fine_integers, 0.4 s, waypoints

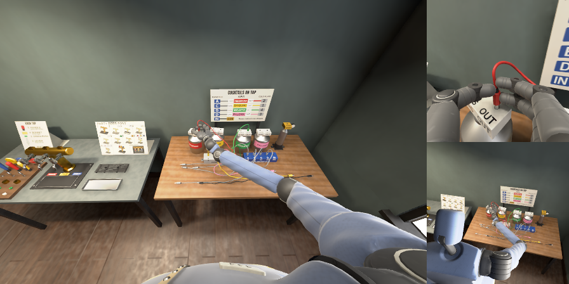R 1051 39 260, 94 32 -13, 32 -95 -7, 2, tips 0 -15 159, 15 5 162, -15 13 160. Base. Camera 140 -11 971, 71 -5 -70, -8 -100 0
105086,3877,25976,-21604,-2804,-18776,178,0,-1531,15916,1517,454,16198,-1517,1338,16043,0,0,0

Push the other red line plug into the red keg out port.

105074,3887,24566,-21604,-2807,-18779,0,0,-384,15265,1517,-594,15551,-1517,343,15595,2,4,-1
